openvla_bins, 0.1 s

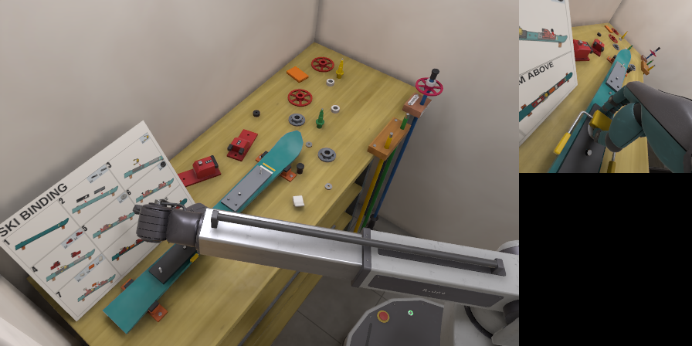R -163 153 1089, 0 62 79, 64 -61 48, 25, tips 15 24 122, 24 63 123, 6 64 123, -7 29 65, -17 31 57. Base. Camera 1019, 0 -61 -79

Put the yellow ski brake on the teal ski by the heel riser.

128 128 128 128 128 128 29 128 123 130 128 131 129 128 131 129 128 128 128 128 128 128 128 128 128
